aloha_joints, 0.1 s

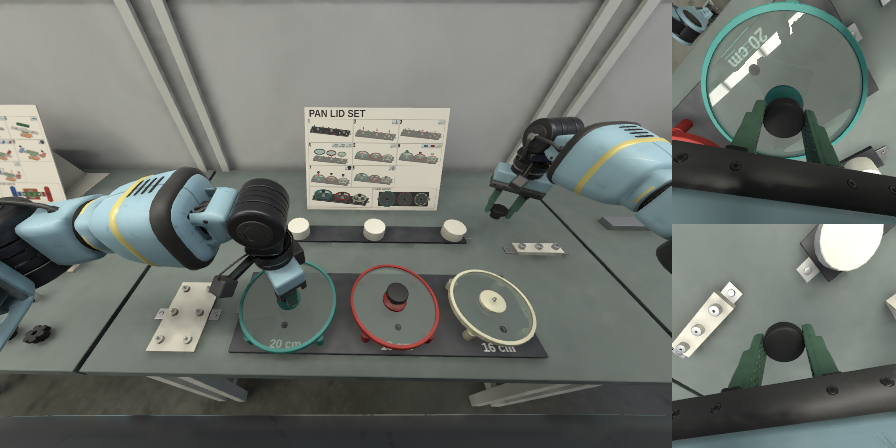R joints 109 42 -87 49 -93 88 -142, 631 -445 83, 0 0 -100, 51 86 0, 40. L joints 106 32 -86 120 84 -94 34, 392 98 87, 0 0 -100, 81 59 0, 40. Torso joints 434. Base. Head 0 46. Camera 179 0 496, 70 0 -72, 0 -100 0
[1.843, 0.558, -1.496, 2.098, 1.471, -1.634, 0.587, 0.36, 1.911, 0.729, -1.516, 0.847, -1.616, 1.543, -2.485, 0.36, 0.434, 0.000, 0.000, 0.000, -0.001, 0.802]

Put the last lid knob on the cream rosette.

[1.845, 0.558, -1.504, 2.097, 1.468, -1.623, 0.107, 0.27, 1.911, 0.728, -1.516, 0.843, -1.616, 1.543, -2.487, 0.27, 0.434, 0.000, 0.000, 0.000, -0.001, 0.801]
